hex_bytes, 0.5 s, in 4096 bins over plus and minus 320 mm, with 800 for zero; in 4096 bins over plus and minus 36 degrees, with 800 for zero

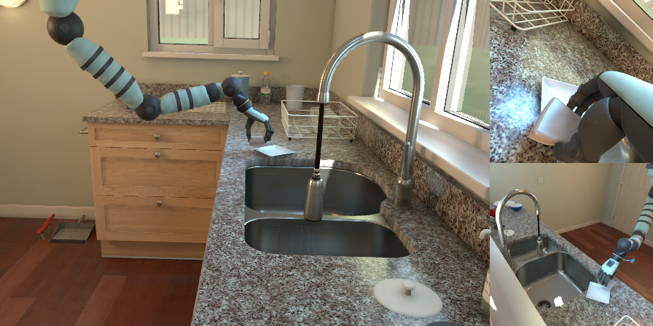R 66 418 1682, 0 100 0, 99 0 11, 46, tips 15 14 125, 23 75 125, 5 75 126, -13 70 122, -33 69 110. Base. Camera 1394, 1 30 96, 100 -3 0

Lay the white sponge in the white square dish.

800800800800800800ADB80080080080080080080080080080080080080080080080481E7FF
